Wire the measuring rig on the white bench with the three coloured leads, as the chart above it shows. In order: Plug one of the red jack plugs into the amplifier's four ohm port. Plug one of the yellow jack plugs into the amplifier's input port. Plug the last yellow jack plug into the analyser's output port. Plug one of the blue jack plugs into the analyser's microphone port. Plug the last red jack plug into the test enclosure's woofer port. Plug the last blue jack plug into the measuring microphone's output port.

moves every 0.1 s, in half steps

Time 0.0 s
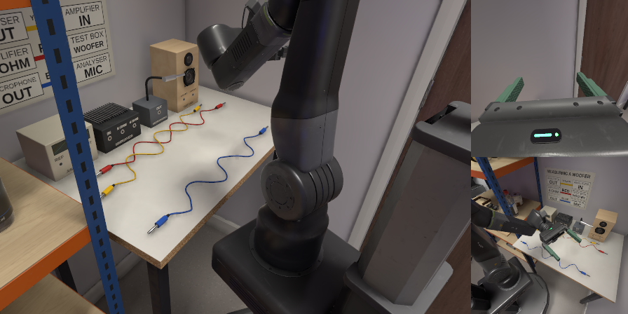C534 R540556467577507563563503423110e534488379

R500500500500500500460
R496512499498502506460
R489530496493502515460
R477546494488502523500
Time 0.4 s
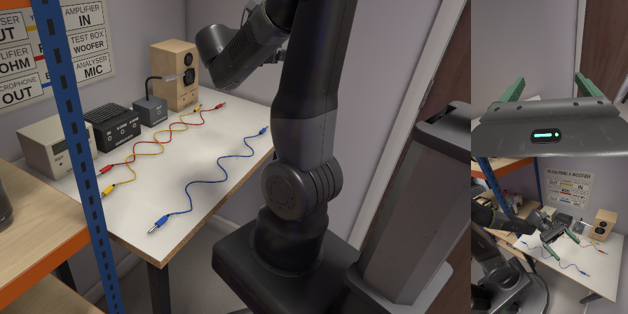C534 R539559467577512562562504422104e533488380

R466560493485504531460
R461566489484506535460
R458566488484506535470
R452562486482504534500
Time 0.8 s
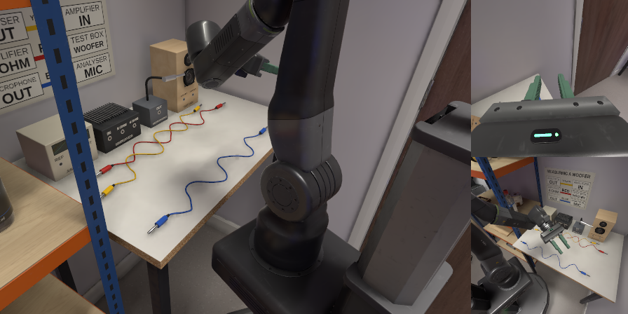C534 R531572465574537557558510419034e530488381

R446560484482504534500
R443558481484506535500
R439556480484506535500
R436552478482504534500
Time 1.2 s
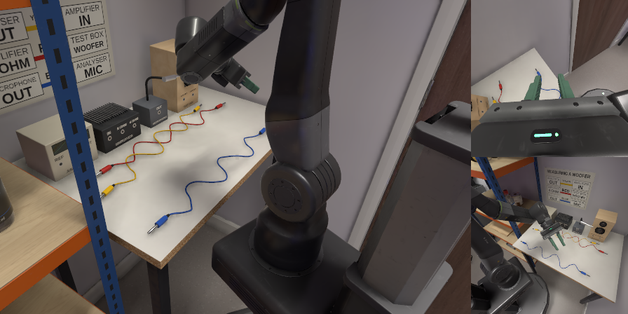C534 R518585461563561548552513415034e527489382

R432550477482504536500
R427546478483504537500
R424540476484506535500
R420536473482506534500
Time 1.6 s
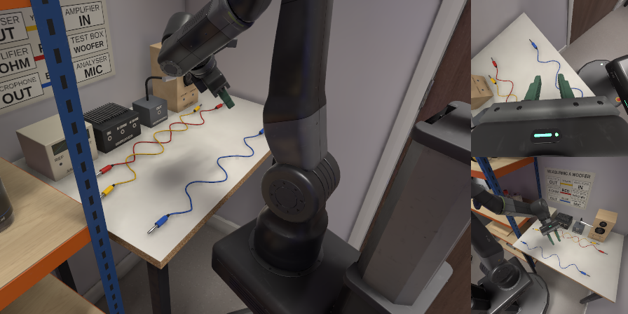C534 R500596455544583535544514411034e523489383

R418532473482504534500
R416528474484504535500
R414522473483506537500
R412518473483506537500
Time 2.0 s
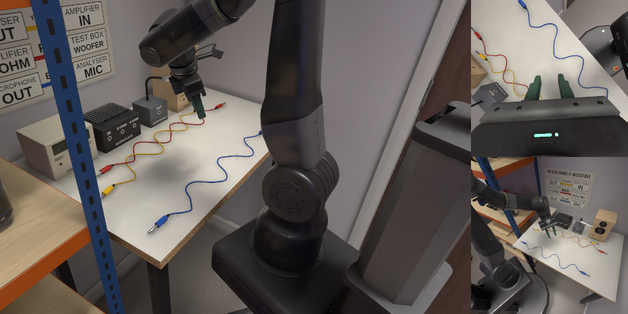C534 R484602449525594524538514408034e520490384

R410512472484504535500
R408506473482504534500
R408502473482504534500
R407496475484504535500
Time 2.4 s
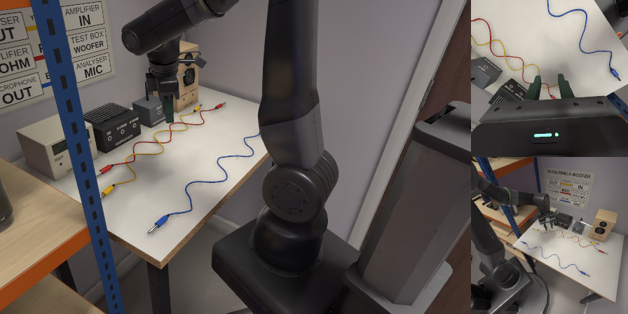C534 R461604442498599510531510405034e517491385

R408492473483506537500
R407486475483506537500
R406480477484504535500
R408474478482504534500
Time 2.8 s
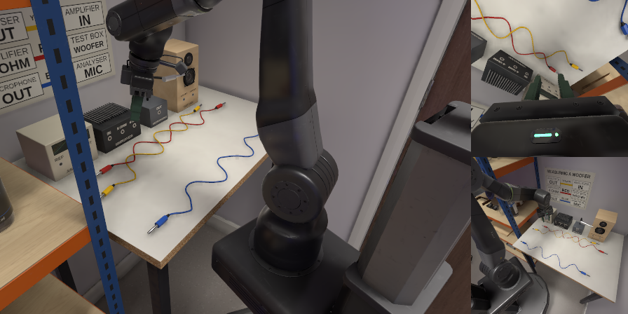C534 R440601437472596498525505403034e514492386

R410470478482504534500
R425472483486504529500
R449478489490504522500
R473484493494502513500
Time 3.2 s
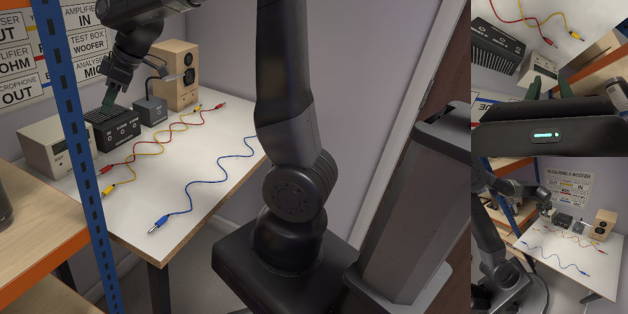C534 R426596433456589491522501402034e512492388

R492492497498500506500
hold
hold
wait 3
R504498499
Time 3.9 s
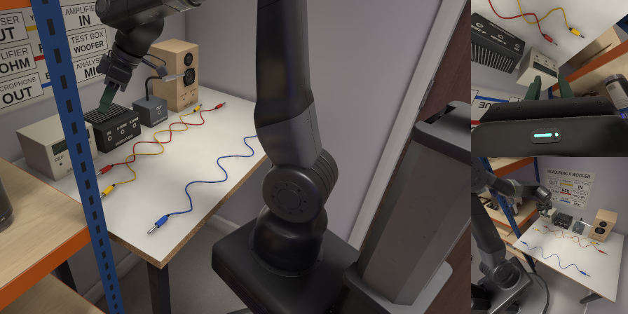C534 R425595433454588490522500402034e512492388

hold
hold
hold
R503500499
R503506499e500508500
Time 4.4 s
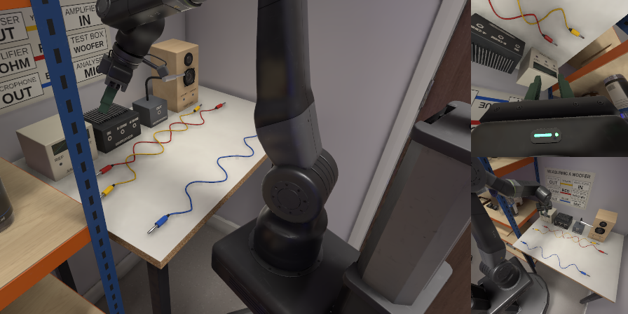C534 R426595433454588490522500402034e512492387

R501518498e500520500
R501532498e500534500
R502542501e499542502
R502552501e495544503
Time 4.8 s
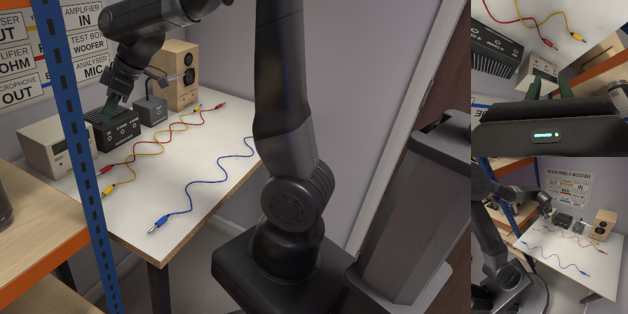C534 R426603433454588490522500402034e512499388

R503550499e495542503
R501544498e497540501
R503536499e500540500
R503536499e502540501
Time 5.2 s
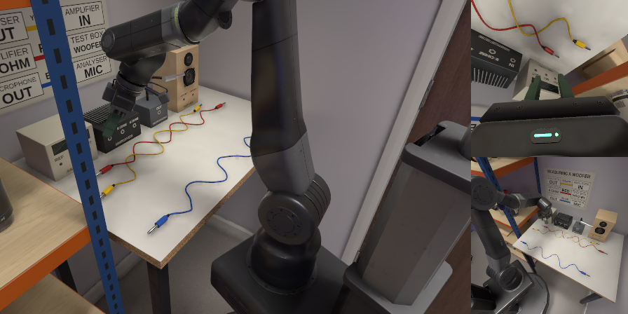C534 R426613433454588490522500402034e511508388

R503538499e500540500
R500540500e499540502
R500538500e500540500
R503538499e502540501
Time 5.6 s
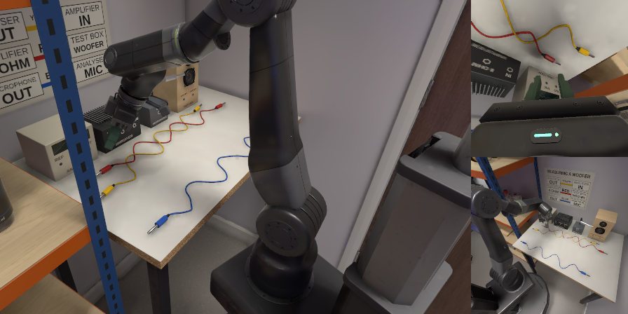C534 R425621433454588490522500402034e511517388

R503538499e502540501
R503536499e502540501
R502536501e500540500
R502534501e502540501
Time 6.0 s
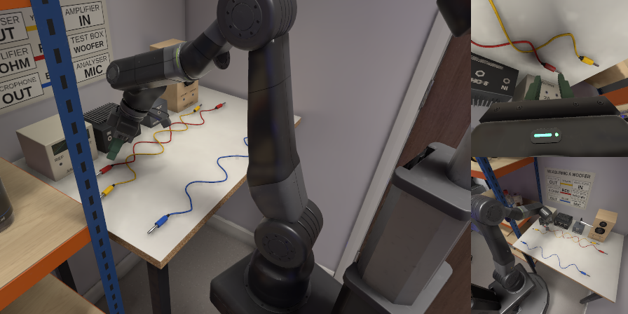C534 R426630433454588490522500402034e511525388

R501528498e505540497
R501514498e505526497
hold
hold
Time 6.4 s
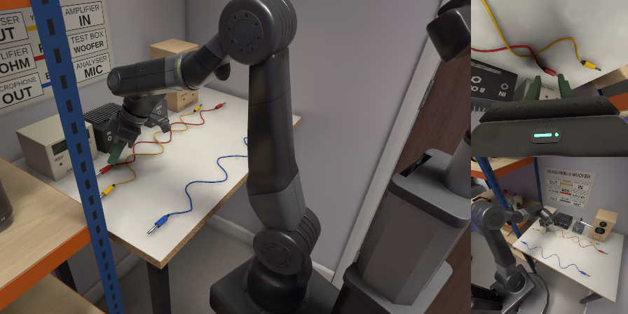C534 R426633433454588490522500402034e512531387

hold
hold
hold
R498504499500492500500
R492508497500482500500
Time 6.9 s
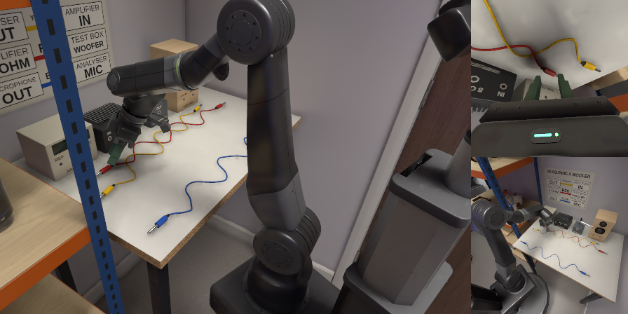C534 R425634433454588488526500403034e512531388

R487512496500474500500
R485514493500470500500
R485516493499468502500
R487518496500466500500
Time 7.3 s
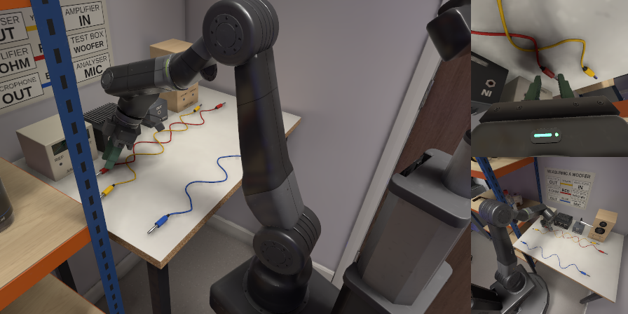C534 R422637432457588479544500410034e506533392

R489516496500468500500
R491516495498474499500
R495518496500484500500
R496518499
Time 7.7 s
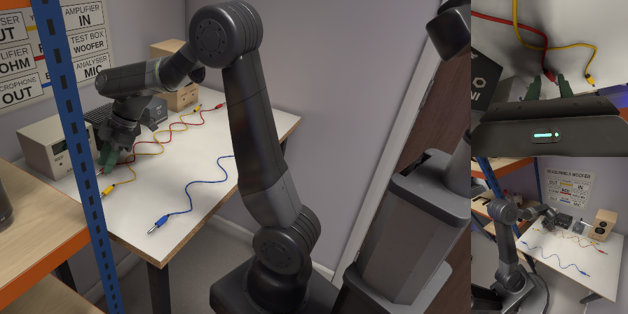C534 R420641431462588471561500421034e500536396

R501512498
hold
R503500499
R503500499500500500466
hold
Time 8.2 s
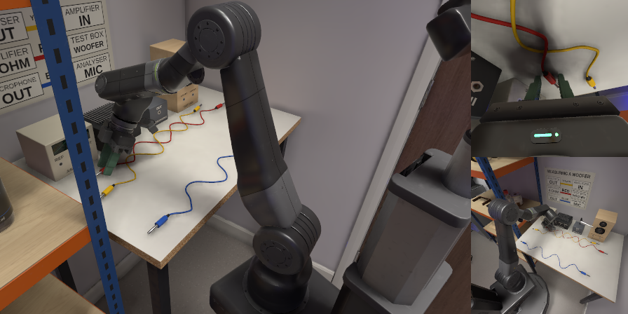C534 R420642431462588471561500421034e499537396

hold
hold
hold
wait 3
R504482499500506500500
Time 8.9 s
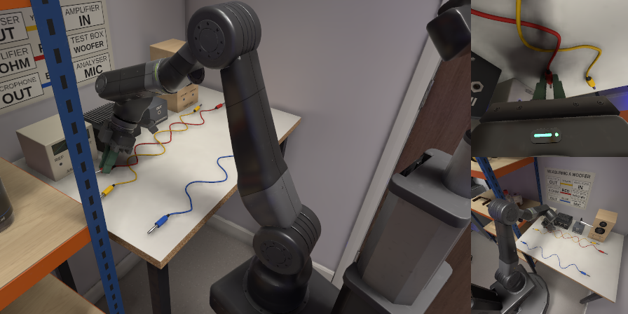C534 R420642431462588471561500421013e499537396

R508464503500514500500
R516450510500524500500
R521448520500532500500
R526452530500536500500
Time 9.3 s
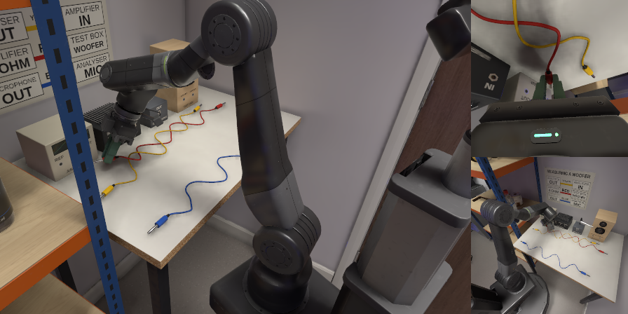C534 R422633433458588478547500412013e506533392

R532460536500538500500
R535466541500538500500
R534472543500536500500
R535480546500536500500
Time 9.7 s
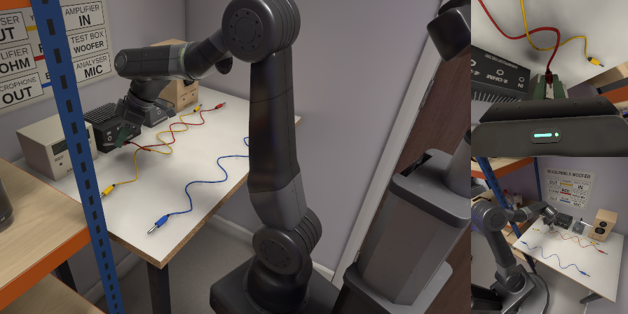C534 R429626442454588490520499402013e514530389

R535484548500536500500
R536490550500536500500
R533496551502536501500
R535502552503536499500
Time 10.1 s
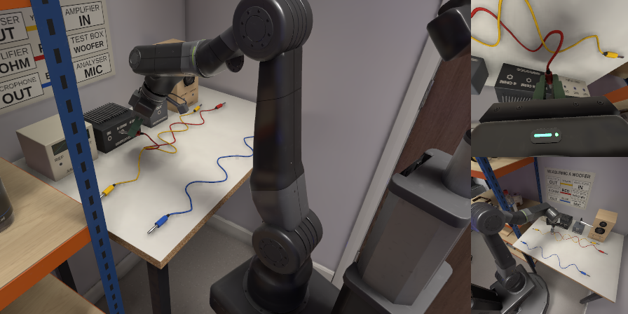C534 R436624453452588503493499400013e518529389

R534506549501536498500
R532512551500538500500
R528520549500538500500
R521530543500534500500
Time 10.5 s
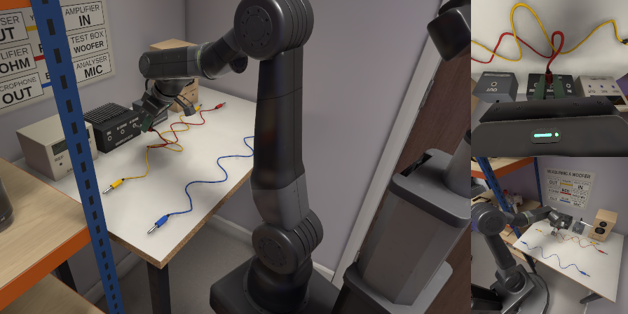C534 R442626463455588514469499405013e518530390

R514532534502530501500
R505528523503522499500
R498518512501512498500
R496508505500506500500
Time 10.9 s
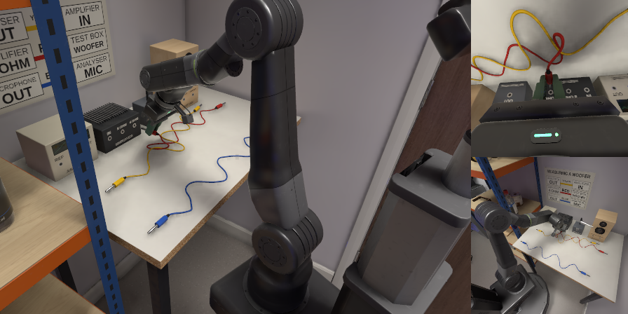C534 R444632470459588523451500413013e515531393

hold
hold
hold
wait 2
R487498508
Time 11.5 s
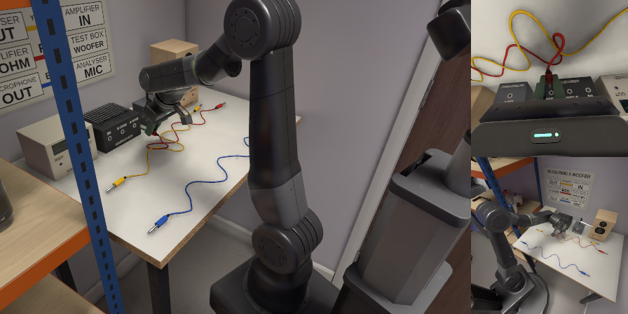C534 R444633470459588524449500414013e514531394

R473498516
R476500515
R484498511
R487496508
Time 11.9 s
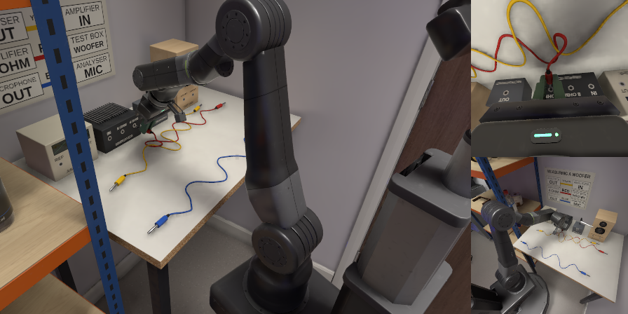C534 R439633473459588523449500414013e511533397

R487496508
R484498509
R482500511
R482500511
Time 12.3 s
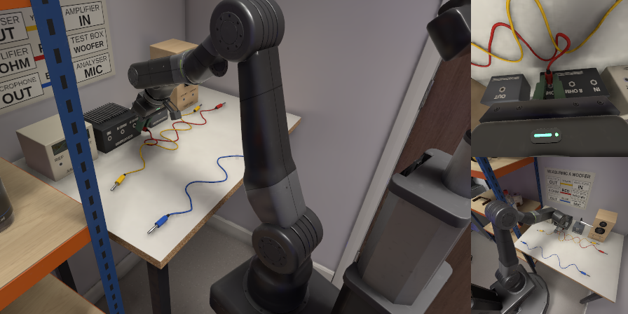C534 R435633476459588523449500414013e508534398

R480500510
R482500511
R479500512
R478500514
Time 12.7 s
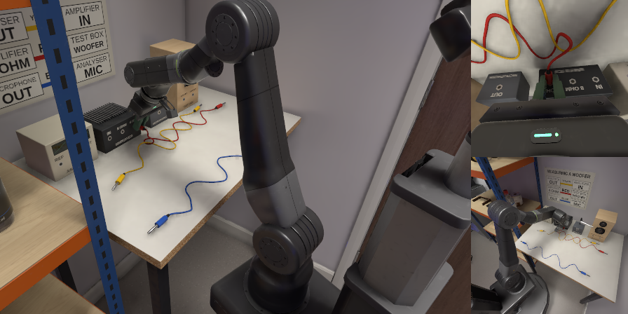C534 R432633477460589523449499414013e506535400

R481500513
hold
R487500506503500503500
hold
hold
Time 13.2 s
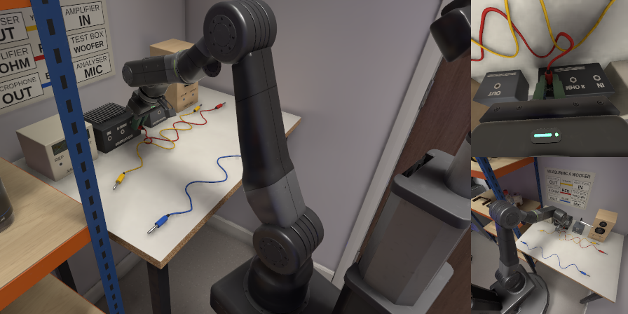C534 R431633478460589523449499414013e505536401

R497500503
R503500499
R505500497
hold
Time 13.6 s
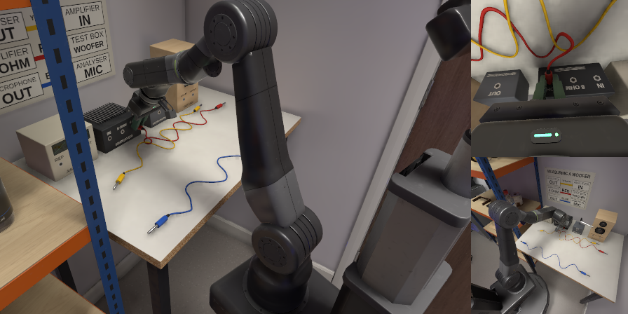C534 R431633478459588524449500414013e506535400

hold
R503498497498500499522
hold
hold
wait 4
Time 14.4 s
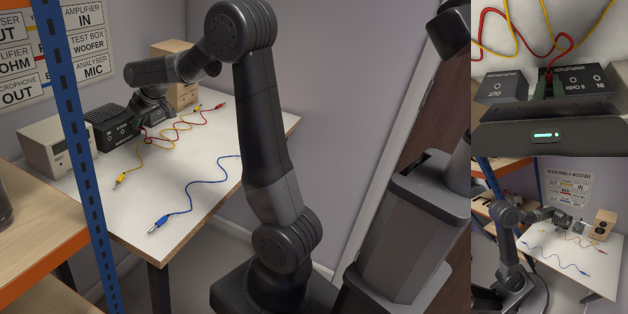C534 R431633478458588524449499414013e506535400

hold
hold
hold
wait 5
R501498498
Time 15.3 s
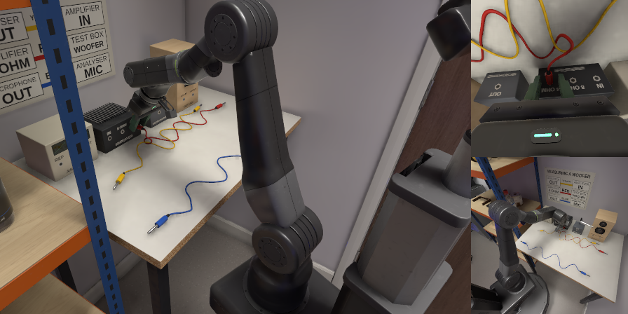C534 R432633477459588523449499414035e506535400

hold
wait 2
R514478503502504501500
R532458511502510501500
R553456530501520503500
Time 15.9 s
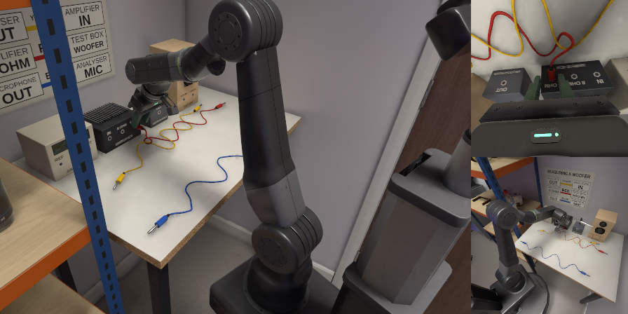C534 R435628478459588526446500416035e509534398

R568468555501530503500
R572480568501536503500
R572488575504538501500
R571496577504536501500
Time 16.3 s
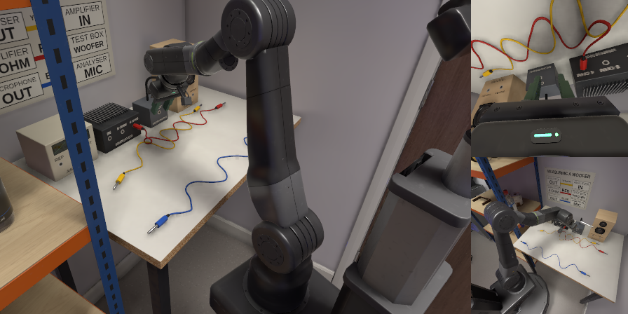C534 R447624491464587534430499429035e513533400

R569502578506536502500
R568506580506536502500
R567512577504536501500
R566516579504536501500
